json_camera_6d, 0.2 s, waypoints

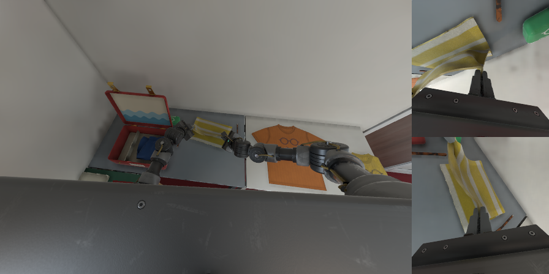R 111 1 849, -30 -26 92, 47 -88 -10, 3. L -90 -66 885, 35 -29 89, -63 -78 -1, 3. Base. Head 3 61. Camera 863, 0 -48 -88
{"right": {"position": [0.111, 0.001, 0.849], "rotation": [-0.832, -0.396, -0.389, 0.465, -0.880, -0.100], "gripper": 0.003}, "left": {"position": [-0.090, -0.066, 0.885], "rotation": [-0.697, 0.554, 0.456, -0.626, -0.780, -0.009], "gripper": 0.003}, "base": [0.000, 0.000, 0.000], "head": [0.053, 1.066]}

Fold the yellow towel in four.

{"right": {"position": [0.106, 0.018, 0.855], "rotation": [-0.853, -0.365, -0.374, 0.434, -0.893, -0.118], "gripper": 0.000}, "left": {"position": [-0.096, -0.047, 0.890], "rotation": [-0.705, 0.553, 0.445, -0.613, -0.790, 0.009], "gripper": 0.001}, "base": [0.000, 0.000, 0.000], "head": [0.054, 1.066]}
